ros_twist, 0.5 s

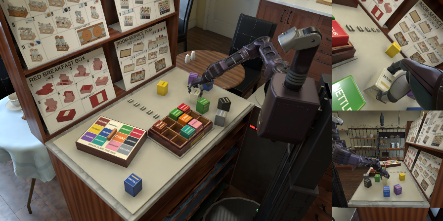R 440 -356 71, 0 0 -100, 98 -21 0, 47, tips 13 9 105, 20 68 105, 6 68 105, -8 34 52, -18 33 47. Base. Camera 277 918 994, 19 -74 -64, -96 -28 3

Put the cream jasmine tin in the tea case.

twist: {linear: {x: 0.002, y: 0.002, z: 0.085}, angular: {x: 0.00, y: 0.00, z: 0.00}}
gripper: {position: 0.032}
thumb: {thumb_x: 0.000, thumb_y: 0.000, thumb_z: 0.000}
index: {index_x: 0.000, index_y: 0.000, index_z: 0.000}
middle: {middle_x: 0.000, middle_y: 0.000, middle_z: 0.000}
ring: {ring_x: 0.000, ring_y: 0.000, ring_z: -0.004}
little: {little_x: 0.000, little_y: 0.002, little_z: -0.004}
cmd_vel: {linear: {x: 0.000, y: 0.000}, angular: {z: 0.000}}
